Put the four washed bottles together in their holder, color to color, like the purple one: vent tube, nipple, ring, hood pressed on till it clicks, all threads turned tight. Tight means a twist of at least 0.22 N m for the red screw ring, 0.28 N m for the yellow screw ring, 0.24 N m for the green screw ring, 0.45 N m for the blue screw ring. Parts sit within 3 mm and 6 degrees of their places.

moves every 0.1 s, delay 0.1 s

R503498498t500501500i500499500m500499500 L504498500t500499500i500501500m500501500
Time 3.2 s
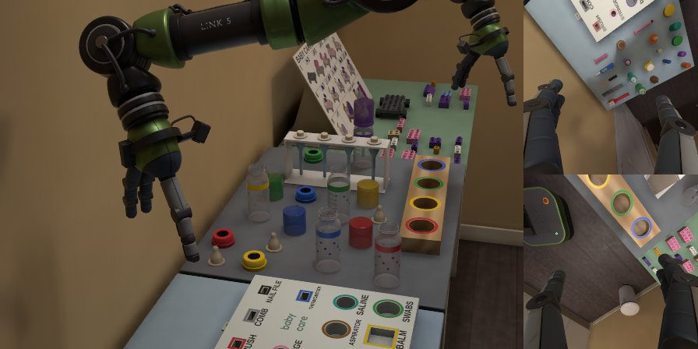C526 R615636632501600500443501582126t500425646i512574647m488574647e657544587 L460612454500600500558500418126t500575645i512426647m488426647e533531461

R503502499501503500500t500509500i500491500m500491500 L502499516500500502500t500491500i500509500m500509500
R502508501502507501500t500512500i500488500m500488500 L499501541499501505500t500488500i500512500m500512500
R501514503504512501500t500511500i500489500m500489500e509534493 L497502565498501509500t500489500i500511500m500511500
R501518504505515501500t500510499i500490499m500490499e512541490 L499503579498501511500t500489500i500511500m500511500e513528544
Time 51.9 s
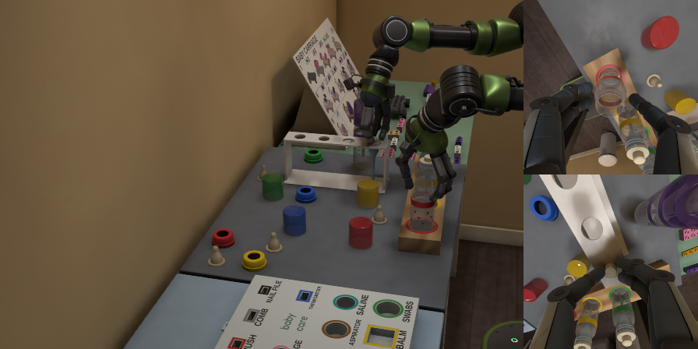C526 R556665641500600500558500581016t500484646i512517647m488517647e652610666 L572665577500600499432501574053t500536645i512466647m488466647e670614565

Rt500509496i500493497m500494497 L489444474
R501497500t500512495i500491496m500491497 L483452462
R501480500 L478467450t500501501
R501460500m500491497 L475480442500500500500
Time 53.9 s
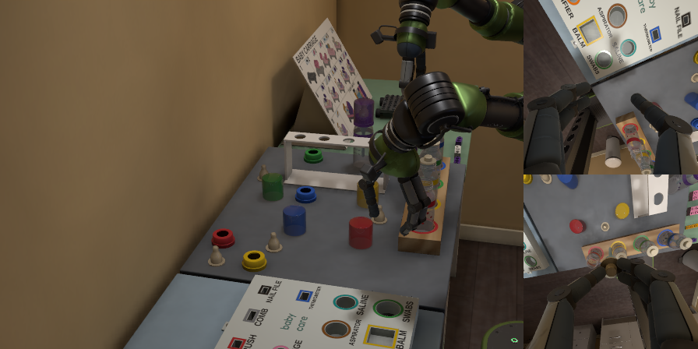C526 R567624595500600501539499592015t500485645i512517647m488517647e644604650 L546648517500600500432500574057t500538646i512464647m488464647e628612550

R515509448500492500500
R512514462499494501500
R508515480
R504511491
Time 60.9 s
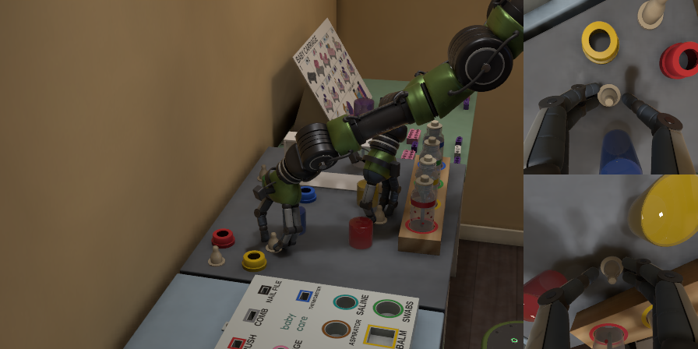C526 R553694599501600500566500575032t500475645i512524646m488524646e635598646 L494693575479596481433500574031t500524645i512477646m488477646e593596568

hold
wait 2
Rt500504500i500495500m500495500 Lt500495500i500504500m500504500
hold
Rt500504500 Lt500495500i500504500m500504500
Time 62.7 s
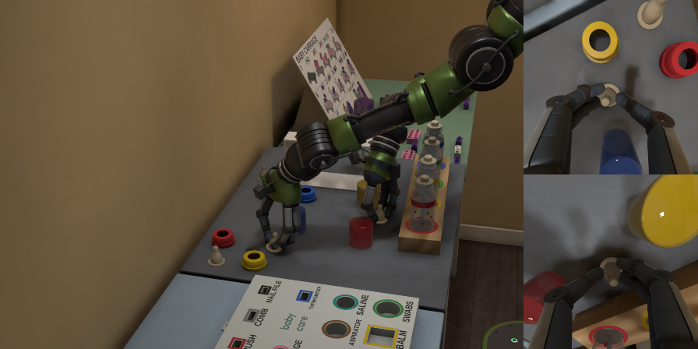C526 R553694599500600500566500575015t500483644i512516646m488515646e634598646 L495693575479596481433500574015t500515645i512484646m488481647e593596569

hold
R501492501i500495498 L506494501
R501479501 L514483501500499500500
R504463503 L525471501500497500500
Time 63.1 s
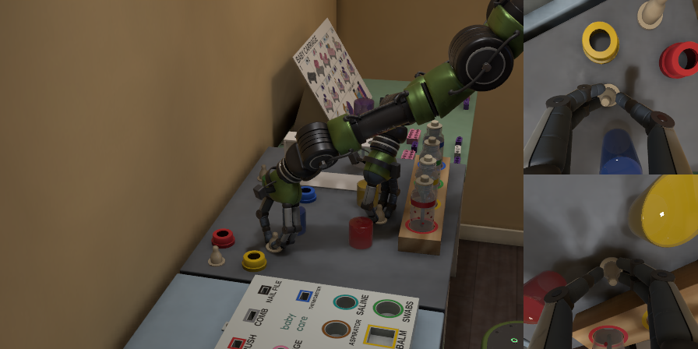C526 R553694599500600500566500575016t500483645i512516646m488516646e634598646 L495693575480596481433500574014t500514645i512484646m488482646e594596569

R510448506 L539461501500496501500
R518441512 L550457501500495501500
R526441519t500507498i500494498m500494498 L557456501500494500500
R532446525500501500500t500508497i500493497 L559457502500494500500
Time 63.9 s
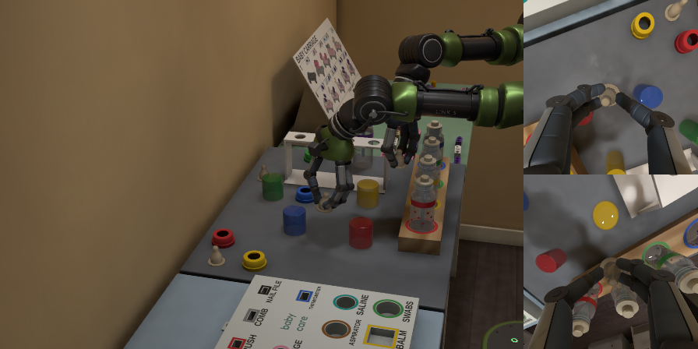C526 R566663609499600499567501574015t500483645i512516646m488515646e657611658 L524669576481596480426500567014t500514645i512484646m488482646e633614567

R546463535 L563465503500494500500
R542470532 L564468502500494500500
R534485526 L564470503500494499500
R523498517 L564472502500494499500
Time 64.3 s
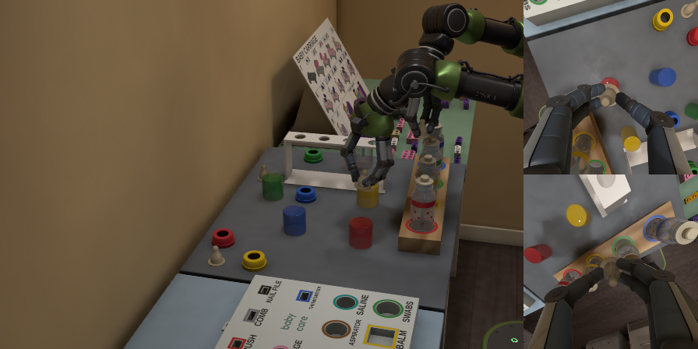C526 R580651620500600500567500574015t500483644i512516646m488515646e670615665 L543658577482596479421499562014t500514645i512484646m488482646e652616565

R512506509t500507498i500493498m500494498 L565473502500493499500
R504506504t500505499i500495499m500495499 L560480501500494499500
R501505501 L548493501500495500500
Rt500506498 L533504501
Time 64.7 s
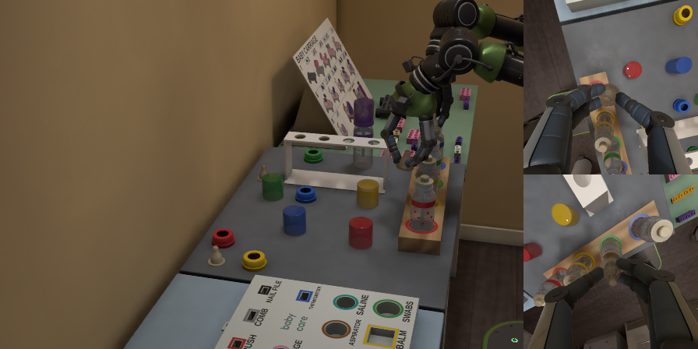C526 R585651625500600500567500574016t500483645i512516646m488515646e676615667 L564649578484596478417499556014t500514645i512484646m488482646e670614561

L518508501t500494498i500507498m500508497
L508507501t500495499i500506498m500507498
hold
L501503500500500499500i500505498
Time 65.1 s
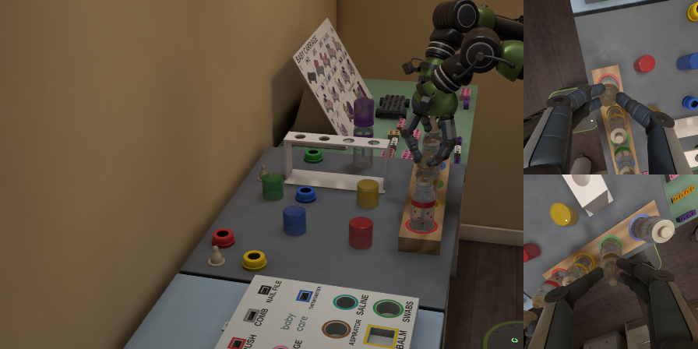C526 R585652625500600500567500574016t500483645i512516647m488515647e676615667 L572651578485596477416499554015t500515645i512484646m488482646e677612557

L501501500t500494498m500506498
hold
hold
hold
hold
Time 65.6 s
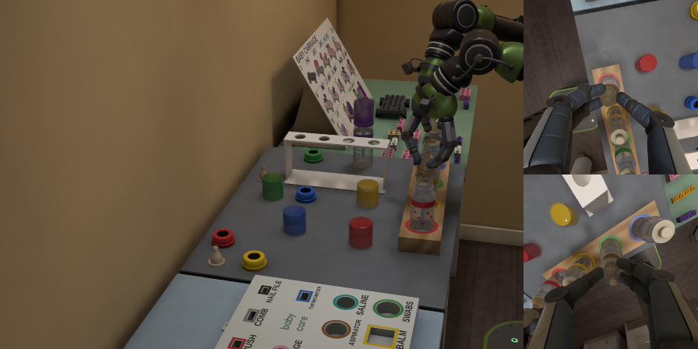C526 R585652625500600500567500574016t500483645i512516647m488515647e676615667 L573651578486596477416500554015t500515645i512485646m488482646e677612557

hold
R501500499 L500500500
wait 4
R502502499502500500500 L501501500499499499500
R503505498503500499500 L500503500499499497500
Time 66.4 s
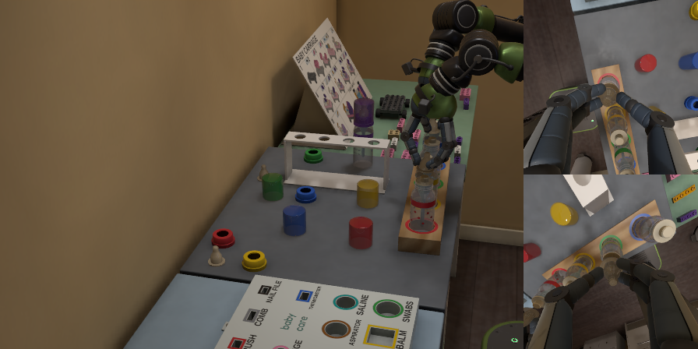C526 R585652625500600500567500574016t500483645i512516647m488515647e676615667 L572652578486596477416500554015t500515645i512485646m488482646e677612558

R503511498504500499500 L499509499499498496500
R503516498 L498514499499499495500
R502517499 L499517499
R502515500 L500515500
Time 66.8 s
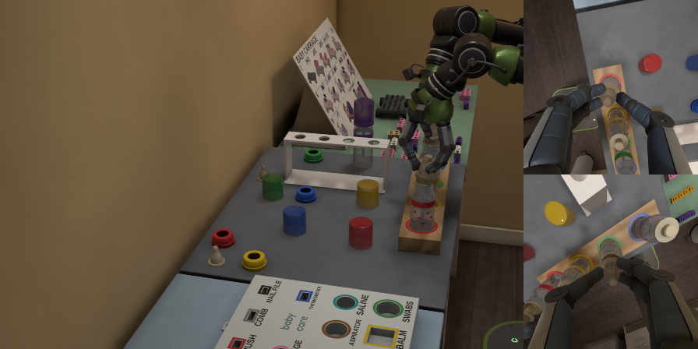C526 R586656624501600504567496574016t500483645i512516647m488515647e675615667 L572655578490597476415505552015t500515645i512485646m488482646e675613558

R501509500 L501510500
Lt500493497i500506498m500507498
R499500500 Lt500491496
Ri500494498m500495498 Li500507498
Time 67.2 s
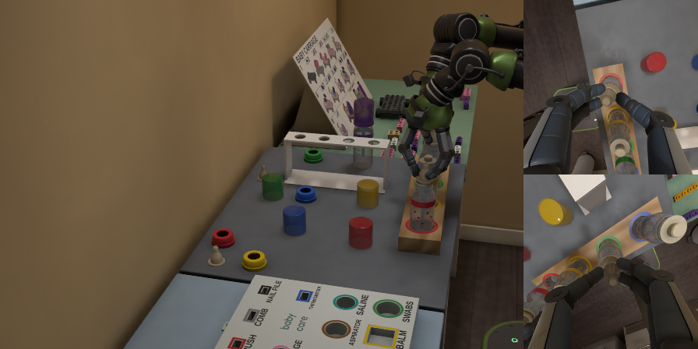C526 R586659624501600504567496574016t500483645i512516647m488515647e676615667 L572658578491597476415506553014t500515645i512484646m488482646e674613559

Rt500507497i500493497m500494497 Lm500508498
Lt500491497
Rm500494498 L502500500
Rt500506499i500495499m500495499 Lm500509498
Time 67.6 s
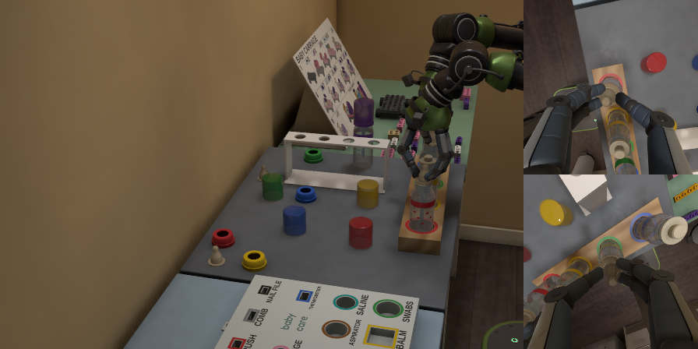C526 R586659624501600504567496574015t500483644i512515646m488515646e676615667 L572658578491597476415506553014t500514645i512484646m488482646e674613559

hold
R500499501 L501499501
R500498501t500506498i500494498 L501499502
hold
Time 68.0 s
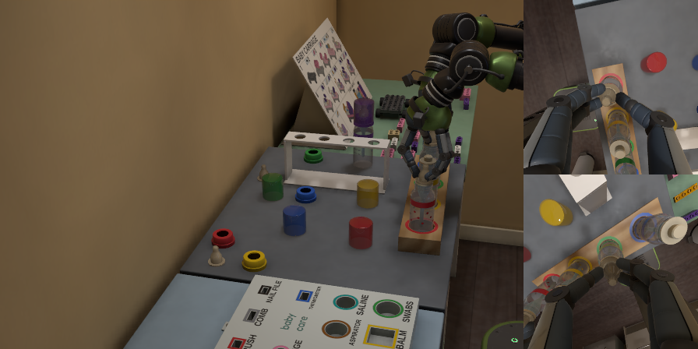C526 R586659624501600504567496574016t500483645i512516647m488515646e676615667 L572658578491597476415506553014t500514645i512484646m488482646e674613559

L501499501
Lt500492497i500506498m500508497
Lt500493498m500507498
Lt500494498i500505499m500506498
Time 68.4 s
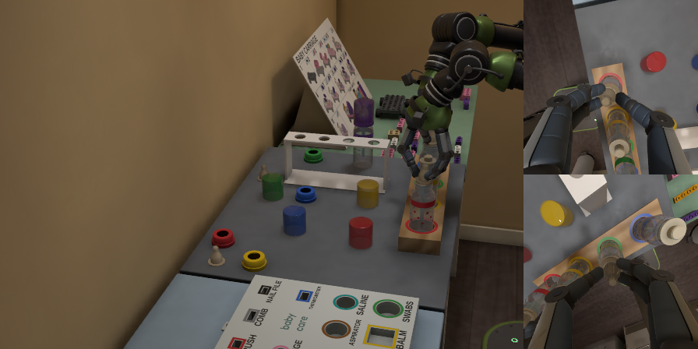C526 R585658624501600504567496574016t500483645i512516647m488515646e675615667 L572658578491597476415506553014t500514645i512484646m488482646e674613558

hold
Rt500504499i500496499m500496499 Lt500495498i500503499m500505498
R501498500t500501500i500499500m500499500 L501498500t500498499i500501499m500502499
R501497500t500499500i500501500m500501500 L501496500t500501500i500499500m500499500
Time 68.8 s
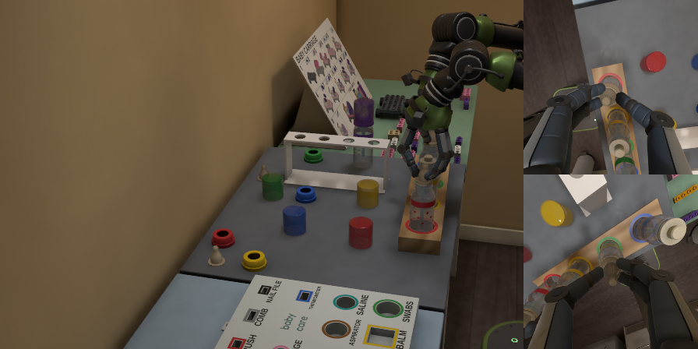C526 R585658624501600504567496574016t500482645i512516647m488516647e675615667 L572658578491597476415506553015t500515645i512484646m488482646e674613558

Rt500498500i500502500m500502500 Lt500502500i500498500m500498500
Rt500497500i500503500m500503500 Lt500503500i500497500m500497500
Rt500496500i500504500m500505500 Lt500504500i500496500m500496500
R502496500t500488500i500512500m500513500 L501496500t500507500i500494500m500494500
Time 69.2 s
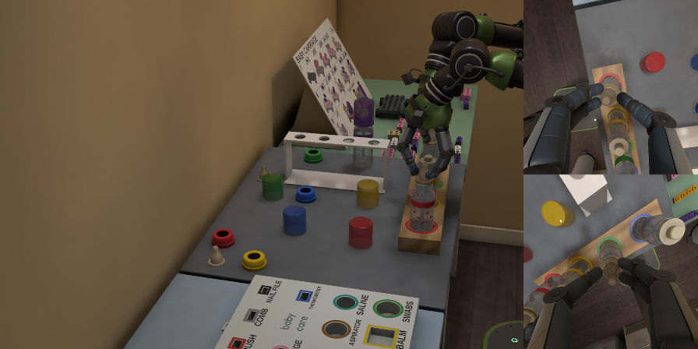C526 R585658624501600504567496574021t500480646i512519647m488518647e675615667 L572657578491597476415506553020t500518645i512482646m488480646e674613559

R502484500t500487500i500514500m500514500 L502483500i500496500m500498500
R501468501500501500500 L501467501
R499452506501502501500 L497451506500501500500t500502500i500499500
R496444514502504501500 L491446513500502500500
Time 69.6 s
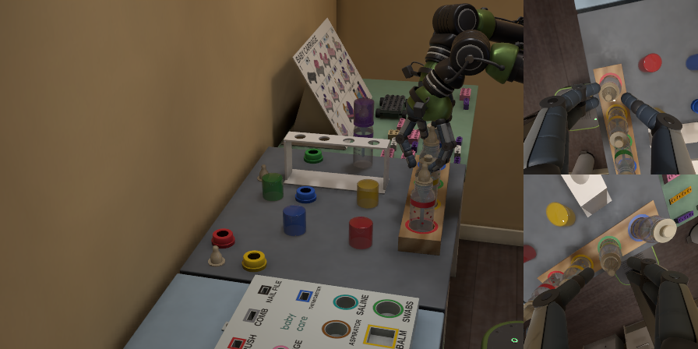C526 R585652624501600504568496574047t500467646i512532647m488531647e675615667 L572651578491597476415505553030t500524645i512477646m488476646e673613559

R493451529503508503500 L479458526501505500500
R490465545505513505500 L467475538501508500500
R491483558506517506500 L457492546502510499500
R492494565507519507500 L452501549502511499500
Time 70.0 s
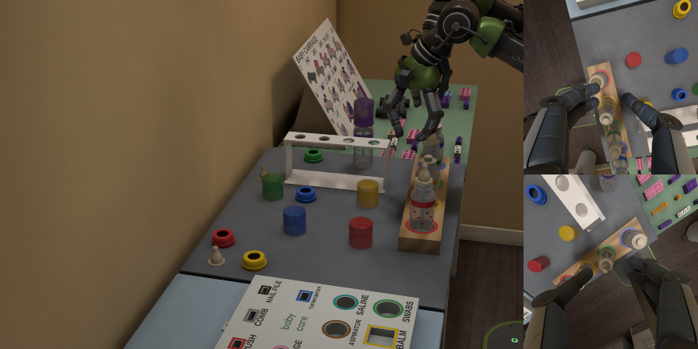C526 R582637634498600508574497567049t500466646i512533647m488533647e672615666 L564639587490597477418505558031t500524645i512477646m488477646e662615561

R494501567508519507500 L451506549503511499500
R495503567509519507500 L451508548503511500500
R495505567510519506500 L451508548503511500500
R494505567510519505500 L451508547503511500500
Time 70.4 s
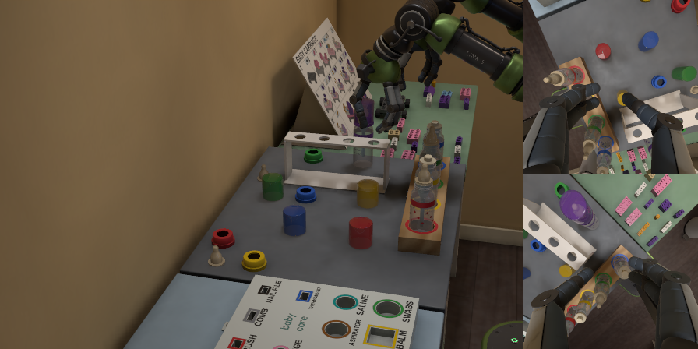C526 R579637656493598517587498549050t500466646i512533647m488533647e676616669 L547641603488597481426505567031t500524645i512477646m488477646e643616568

R493505567510519505500 L450508547503511500500
R491505566510518505500 L450509547503511499500
R490504566510518504500 L450509547503511499500
R489504565510518504500 L450508547503511499500
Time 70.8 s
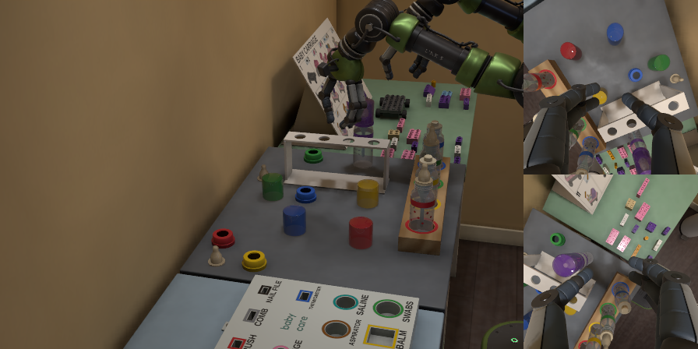C526 R576639678492596528596499529050t500466646i512533647m488533647e678616670 L530644618488598485435504576031t500524645i512477646m488477646e627612577

R490503559510517503500 L450507547503511500500
R492504550509515502500 L450506547503511500500
R495502533 L450504547503511500500
R498501517 L451503546503511499500
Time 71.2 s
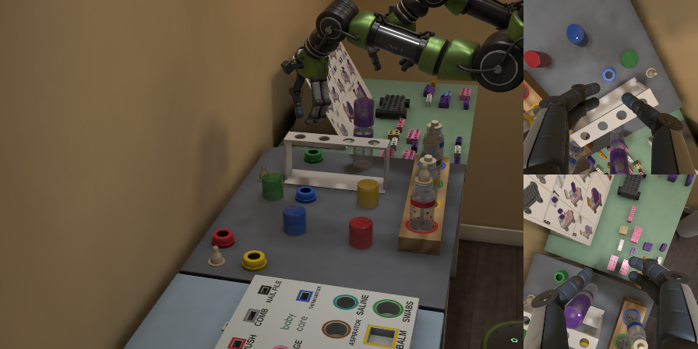C526 R573640697496592539599500511050t500466646i512533647m488533647e675615671 L513647633487599489445502584031t500524645i512477646m488477646e609604586

L454502543503510499500
L461502536503508499500
L475501523
L488500511502503500500
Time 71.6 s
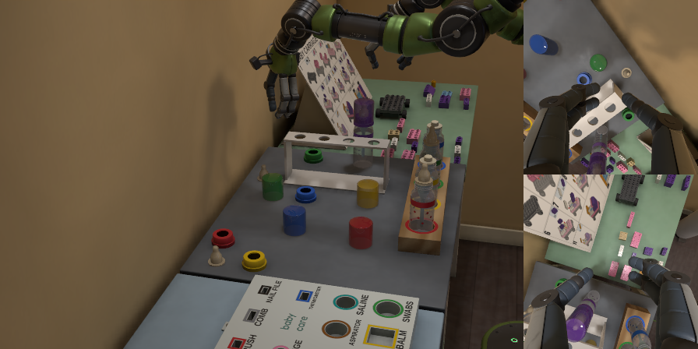C526 R572641700497591540600500508050t500466646i512533647m488533647e674615671 L498648647488599493454501589031t500524645i512477646m488477646e592589595

hold
hold
L501499499500500501500
hold
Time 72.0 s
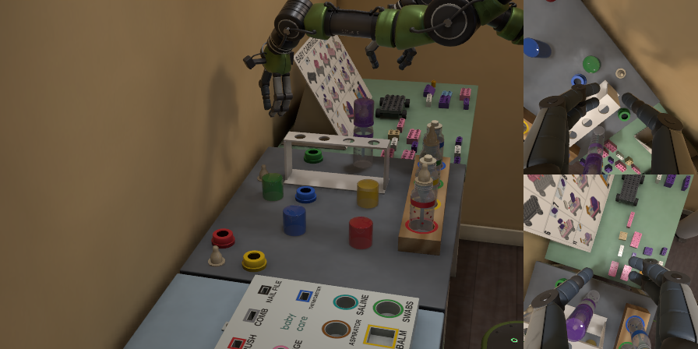C526 R572640700497591541600500509050t500466646i512533647m488533647e674615671 L496648649488599494456500590031t500524645i512477646m488477646e588584597

hold
hold
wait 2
R501499499 L502499498
hold
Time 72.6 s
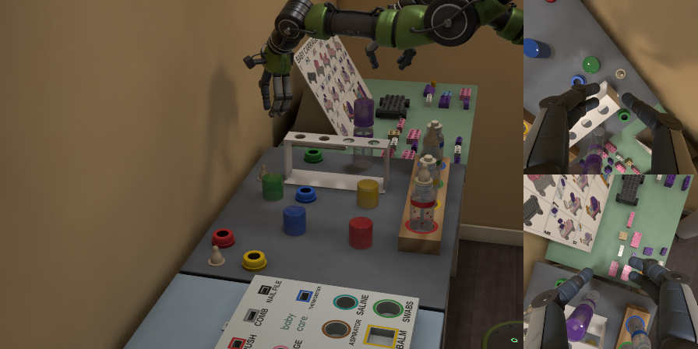C526 R572641700497591540600500509050t500466646i512533647m488533647e674615671 L496648649487599494456500590031t500524645i512477646m488477646e588584597

R500499499
hold
hold
hold
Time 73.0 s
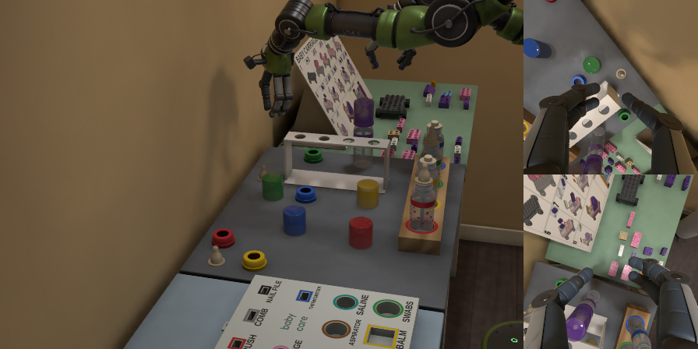C526 R572640700497591541600500509050t500466646i512533647m488533647e674615671 L496648649487599494456500590031t500524645i512477646m488477646e588584597

L501498499
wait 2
Re497505500 Le498504500
Re496508500 Le499507500
R501498499e494512501 Le499511500
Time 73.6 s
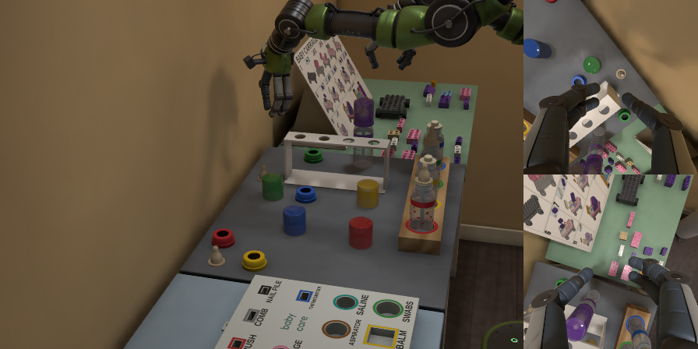C526 R572640700497591540600500509050t500466646i512533647m488533647e674616671 L496648649487599494456500590031t500524645i512477646m488477646e588584597

Re493513501 Le499512500
Re492514501 Le499514500
Re492516501 Le499516500
Re491518501 L502498499e498517501
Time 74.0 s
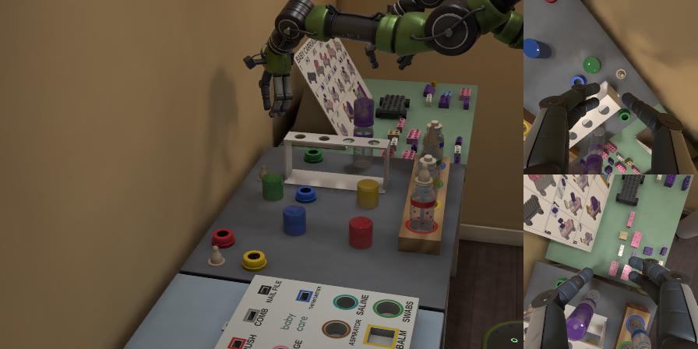C526 R572640700496591540600500509050t500466646i512533647m488533647e672620672 L496648649487599494456500590031t500524645i512477646m488477646e588589597

Re489520501 Le498519501
Re488522501 Le497520501
R501499500e486523501 Le497521501
Re485524501 Le496521502
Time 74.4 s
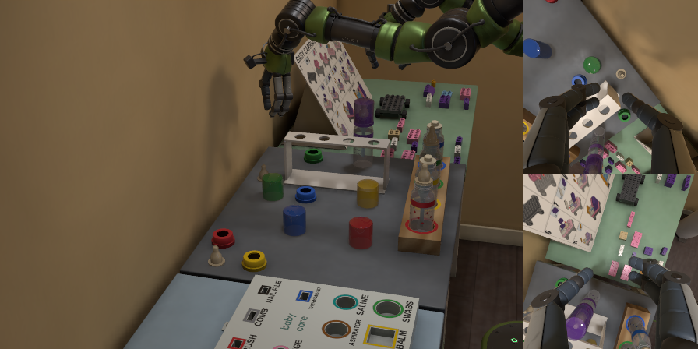C526 R572640700496591540600500509050t500466646i512533647m488533647e670626672 L496648649487599494456500590031t500524645i512477646m488477646e589596597

Re485524502 Le496521502
Re484524502 Le495521502
Re483524502 Le495521502
Re482524502 Le494520503
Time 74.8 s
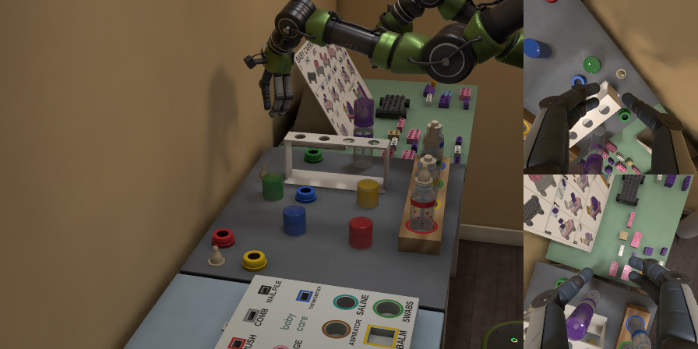C526 R572640700496591540600500509050t500466646i512533647m488533647e666634672 L496648649487599494456500590031t500524645i512477646m488477646e588604597

Re481523502 Le494520503
Re481522502 Le494519503
Re481522502 Le494518503
Re480521502 Le493518503
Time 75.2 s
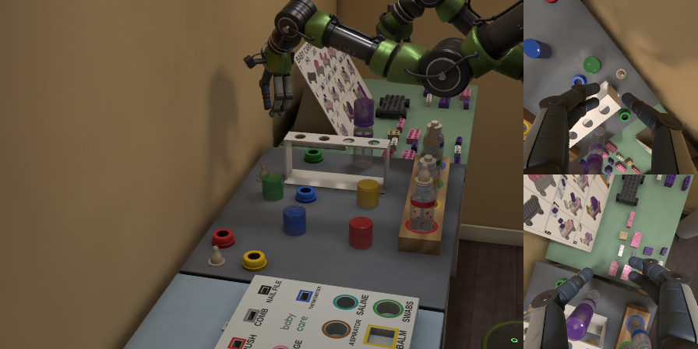C526 R572640700496591540600500509050t500466646i512533647m488533647e660641673 L496648649487599494456500590031t500524645i512477646m488477646e587611598

Re480521502 Le493518503
Re479520502 Le493517503
Re479519502 Le493517503
Re479519502 Le493516503
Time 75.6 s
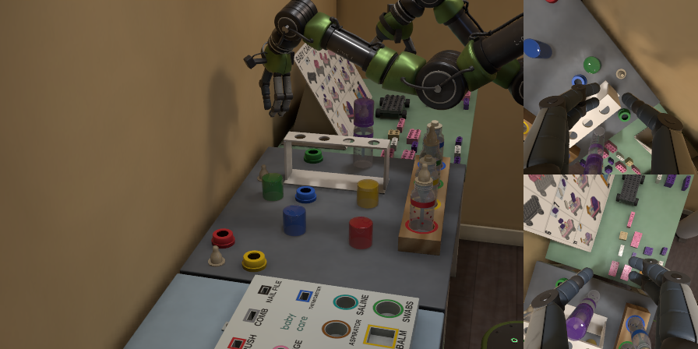C526 R572640700496591540600500509050t500466646i512533647m488533647e654648673 L496648649487599494456500590031t500524645i512477646m488477646e585618599

Re479518502 Le492516504
Re479518502 Le492515504
Re478517502 Le492515504
Re478517502 Le492515504
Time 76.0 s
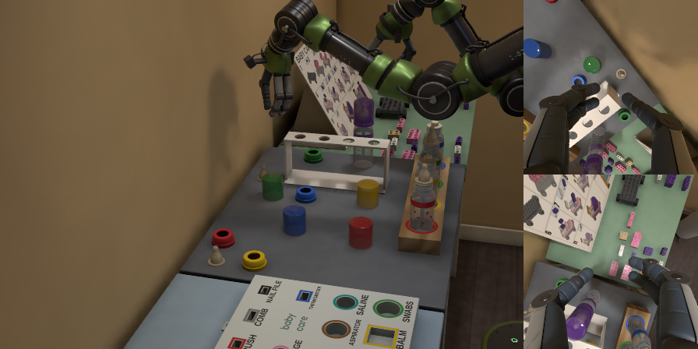C526 R572640700496591540600500509050t500466646i512533647m488533647e648655674 L496648649487599494456500590031t500524645i512477646m488477646e583624600

R501500500e480515502 L501499500e493513503
Re483512502 L501500500e494510503
Re487509501 Le495507502
hold
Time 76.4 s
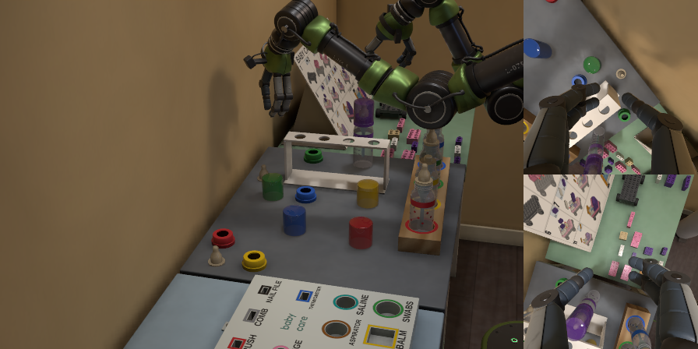C526 R572640700497591540600500509050t500466646i512533647m488533647e641660674 L496648649487599494456500590031t500524645i512477646m488477646e581629601

Re493505500 Le497504501
R501500499 L501500499
hold
hold
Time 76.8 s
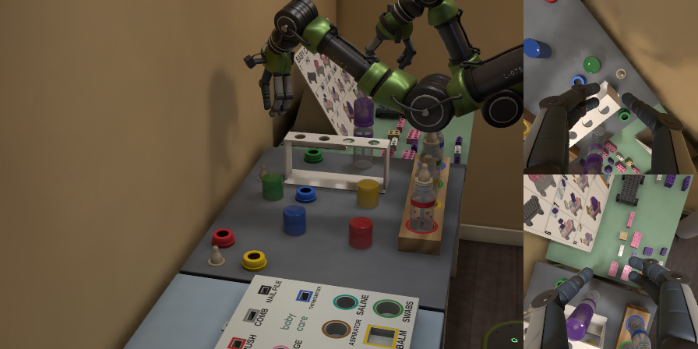C526 R572640700497591540600500509050t500466646i512533647m488533647e639661675 L496648649487599494456500590031t500524645i512477646m488477646e581630601

hold
L495503506500500499500
L488510513
L484527517501500499500
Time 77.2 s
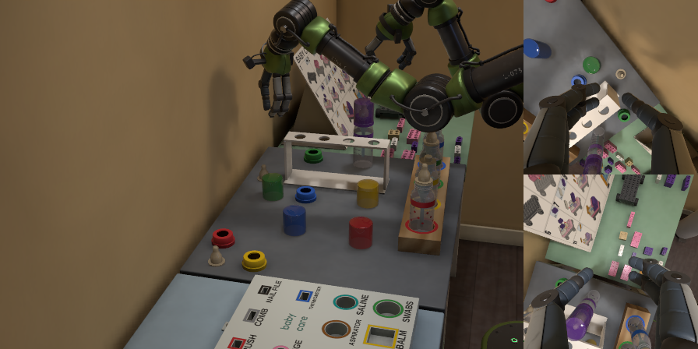C526 R572640700497591540600500509050t500466646i512533647m488533647e638661674 L495648649488599494456500590031t500524645i512477646m488477646e580630601

L486546516501500499500
L491560511
L495565507
L499562503
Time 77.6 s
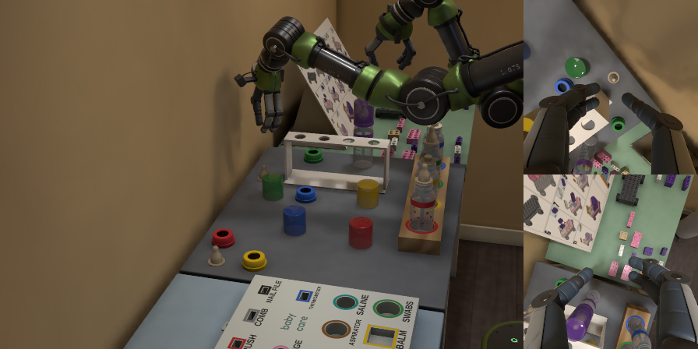C526 R572640700497591540600500509050t500466646i512533647m488533647e638661674 L490663654490599494456501590031t500524645i512477646m488477646e579627603

L500554502
L501538500
L501522500
L501509499
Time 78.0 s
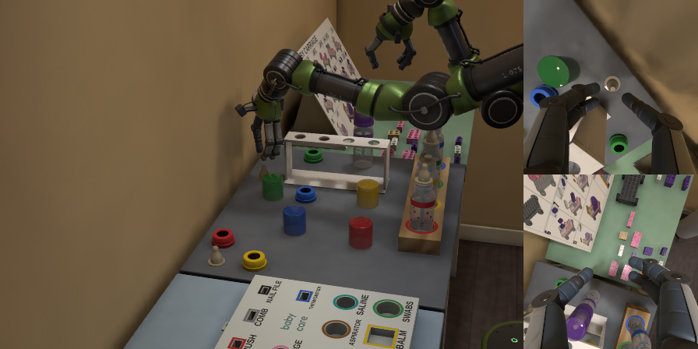C526 R572640700497591540600500509050t500466646i512533647m488533647e638662674 L490680655490599494456500590031t500524645i512477646m488477646e580629602

hold
L502501499
hold
hold
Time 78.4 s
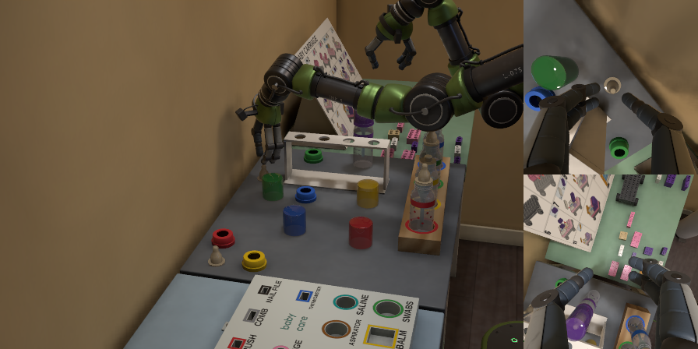C526 R572640700497591540600500509050t500466646i512533647m488533647e638662674 L490681655489599495456500590031t500524645i512477646m488477646e581630602

L500510502
L500522504
L500533504
L501535502
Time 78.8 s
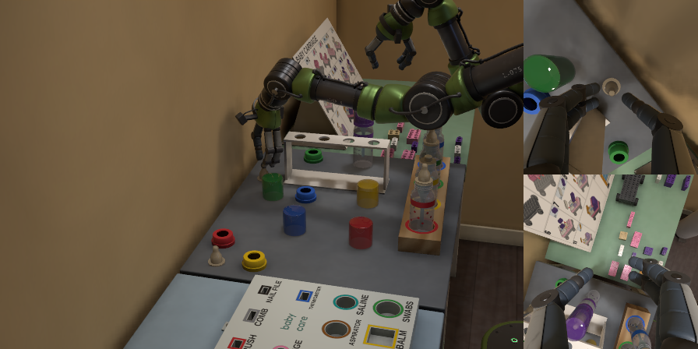C526 R572640700497591540600500509050t500466646i512533647m488533647e638662674 L490686656489599495456500590031t500524645i512477646m488477646e580629602

L501526500
hold
L501503499
hold
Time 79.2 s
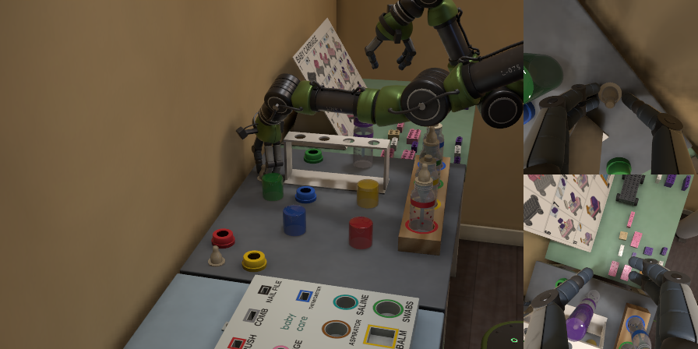C526 R572640700497591540600500509050t500466646i512533647m488533647e638662674 L489694656489599495456500590031t500524645i512477646m488477646e580628603

hold
L501499499t500496500i500505500m500504500
L500499498
Lt500496500m500504500
Lt500496500i500505500m500504500
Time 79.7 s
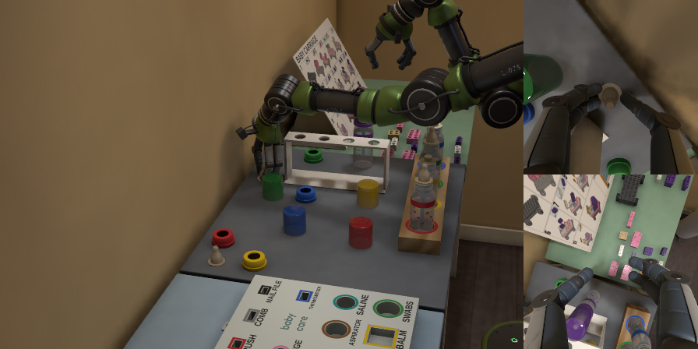C526 R572640700497591540600500509050t500466646i512533647m488533647e638662674 L489694656489599495456500590024t500521645i512481646m488480646e579627603

Lt500496500i500505500m500504500
Lt500496500i500505500m500504500
Lt500501500i500505500m500499500
L501497500t500498499i500501499m500502499
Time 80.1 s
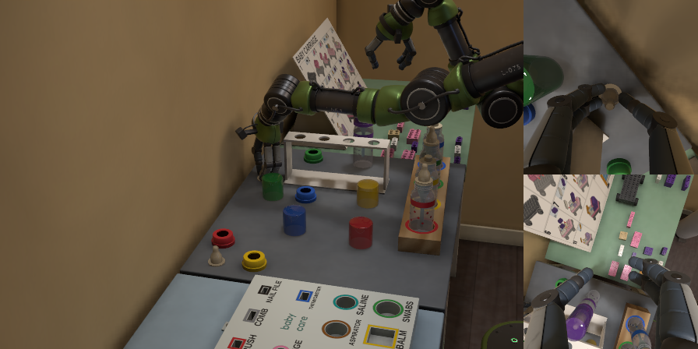C526 R572640700497591540600500509050t500466646i512533647m488533647e638662674 L489694656489599495456500590019t500519646i512485647m488481647e579627603

L501484499t500493497i500504498m500505498
L501467499t500489496i500506497m500508497
L502449496t500492497i500505498m500506498
L503438492t500493498m500507498
